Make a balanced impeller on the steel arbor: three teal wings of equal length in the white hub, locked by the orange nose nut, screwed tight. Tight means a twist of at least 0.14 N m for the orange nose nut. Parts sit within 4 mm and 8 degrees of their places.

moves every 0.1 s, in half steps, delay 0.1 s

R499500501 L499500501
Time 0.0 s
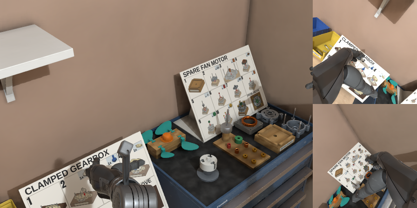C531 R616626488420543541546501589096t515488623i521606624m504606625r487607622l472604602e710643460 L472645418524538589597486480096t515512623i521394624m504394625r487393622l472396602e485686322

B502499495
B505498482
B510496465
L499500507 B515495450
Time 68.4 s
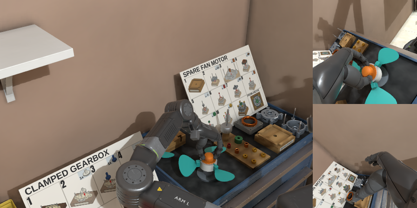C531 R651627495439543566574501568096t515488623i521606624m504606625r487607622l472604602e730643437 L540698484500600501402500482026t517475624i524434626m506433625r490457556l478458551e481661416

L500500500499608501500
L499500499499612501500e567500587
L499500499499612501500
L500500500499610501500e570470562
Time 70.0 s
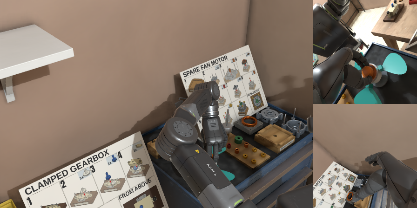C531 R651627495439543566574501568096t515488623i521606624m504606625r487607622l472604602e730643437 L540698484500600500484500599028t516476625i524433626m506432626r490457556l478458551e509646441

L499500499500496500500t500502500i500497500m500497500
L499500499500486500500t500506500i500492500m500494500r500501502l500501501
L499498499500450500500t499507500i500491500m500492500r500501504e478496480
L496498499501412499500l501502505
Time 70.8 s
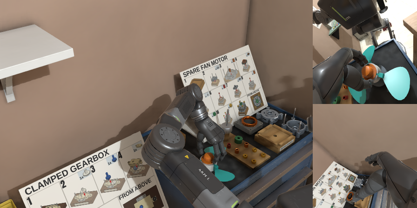C531 R651627495439543566574501568096t515488623i521606624m504606625r487607622l472604602e730643437 L540698485499600500422499563047t515484625i524422626m506423626r490459563l479460556e498647432

L497498500501388499500r500500502l500500502
L499498499501388499500e453480410
L500498500501388499500l500500502
L500498500503390500500e483454421
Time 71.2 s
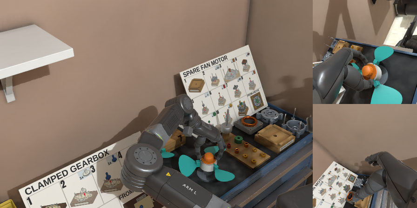C531 R651627495439543566574501568096t515488623i521606624m504606625r487607622l472604602e730643437 L540699485499600499401499489047t515485625i524422626m506422626r490459565l478460558e485649416

L500498500503398500500
L499498499503406500500e516428447
L500498500501414499500
L500496500501420499500e560400476
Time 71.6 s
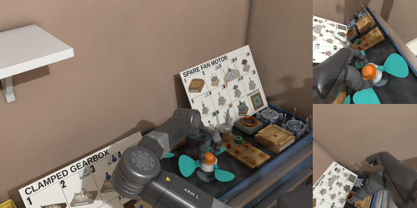C531 R651626494439543566574501568096t515488623i521606624m504606625r487607622l472604602e730643437 L540699485499600499434499425047t515485625i524422626m506422626r490459566l478460559e484638402

L500498500503424500500
L499498499501424501500e582410500
L500498500500426500500e560448512
L499500501500428500500e533480523
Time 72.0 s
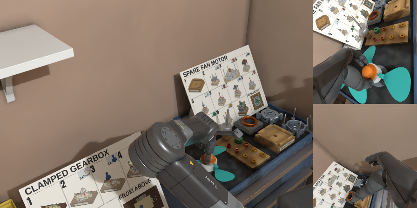C531 R651626495439543566574501568096t515488623i521606624m504606625r487607622l472604602e730643437 L540698484500600500484500401047t515485625i524422626m506422626r490459566l478460559e498618399

L496500502500418500500e518500539
L496500502500402500500e515514560
L499500501501392499500e521522580
L499500501501390499500
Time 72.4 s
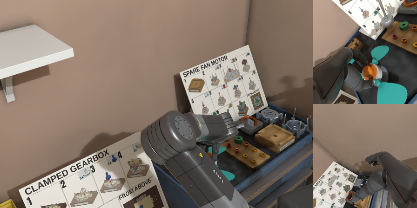C531 R651626494439543566574501568096t515488623i521606624m504606625r487607622l472604602e730643437 L540698484500600500541500409047t515485625i524422626m506422626r490459566l478460559e503617407

L500500500500388500500
L500500500497388500500
L500500497499388499500e559518571
L499500499499388499500e528544570
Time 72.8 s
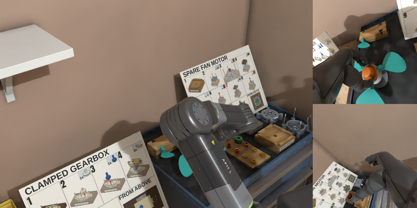C531 R651627495439543566574501567096t515488623i521606624m504606625r487607622l472604602e730643437 L540698485500600501594501465047t515485625i524422626m506422626r490459566l478460559e516617422

L497502497499388499500
L497502497499390499500
L500500497499418499500
L501500499499460499500
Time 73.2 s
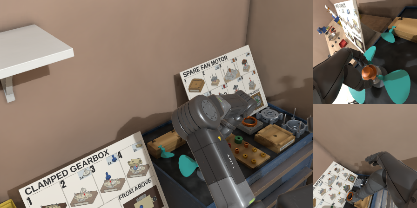C531 R651627495439543566574501568096t515488623i521606624m504606625r487607622l472604602e730643437 L540698484500600501591500542047t515485625i524422626m506422626r490459566l478460559e522624434

L499500499500488500500
hold
hold
L499500499499502499500t500496500i500504500m501504500
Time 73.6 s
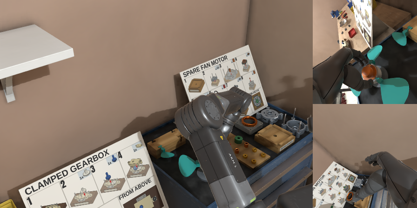C531 R651627495439543566574501568096t515488623i521606624m504606625r487607622l472604602e730643437 L540698484499600500581500558047t515485625i524422626m506422626r490459566l478460559e523626436

L499500499499504499500t500494500i500505500m501506500
Li500505500
L499498499501504499500t500495500i500506500m500506500
L499498499501504499500t500495500i500506500m500506500
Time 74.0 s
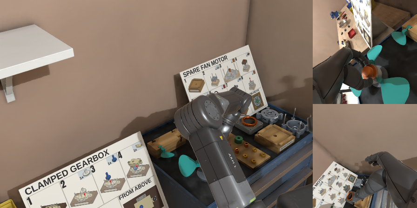C531 R651627495439543566574501568096t515488623i521606624m504606625r487607622l472604602e730643437 L540699484500600499582500557038t515480625i524427626m507428626r490459566l478460559e523626436

L499498499500510500500t500495500i500506500m500506500
L497498500500540500500t500498500i500506500m500506500
L497500500500574500500t500500499i500506499m500501499
L497500500501596499500t500490498i499504499m500505498
